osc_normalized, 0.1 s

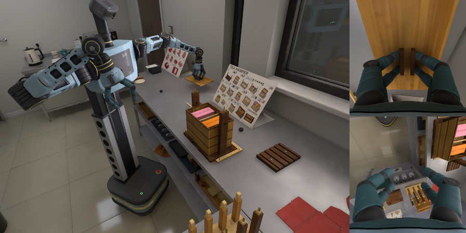R 412 -297 405, 19 15 -97, 64 73 24, 59, tips 18 -38 131, 19 38 131, -19 38 131, -19 -38 131. L 284 702 92, 0 0 -100, 46 89 0, 25, tips 19 19 130, 19 -22 131, -19 -22 131, -19 20 131. Base. Camera 943 -776 753, -45 71 -54, 87 49 -9

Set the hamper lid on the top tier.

[0.000, 0.000, 0.000, 0.000, 0.000, 0.000, -0.06, 0.000, 0.000, 0.000, 0.000, 0.000, 0.000, 0.000, 0.000, 0.000, 0.000, 0.000, 0.000, 0.043, -0.127, 0.094, -0.011, -0.018, 0.000, 0.82, 0.000, 0.000, 0.000, 0.000, 0.000, 0.000, 0.000, 0.000, 0.000, 0.000, 0.000, 0.000, 0.000, 0.000, 0.000]
